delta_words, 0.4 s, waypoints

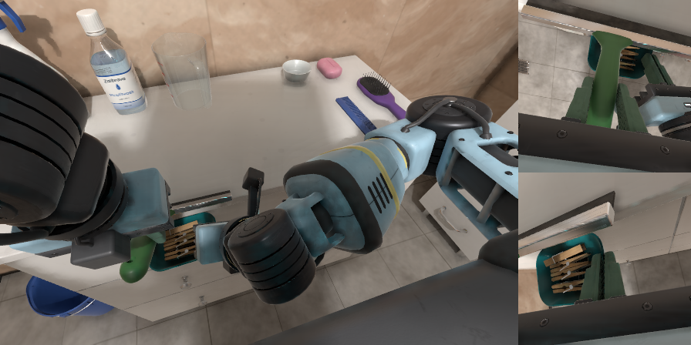R -76 402 188, -43 77 48, 90 32 29, 3. L -148 287 124, -6 98 18, 96 1 27, 30. Camera 1229, 0 78 63, 100 0 0

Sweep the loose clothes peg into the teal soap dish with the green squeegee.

R up 1 tipaway 0 close 3 L left 17 up 9 away 22 tipaway 5 cw 1 tipleft 1 close 30
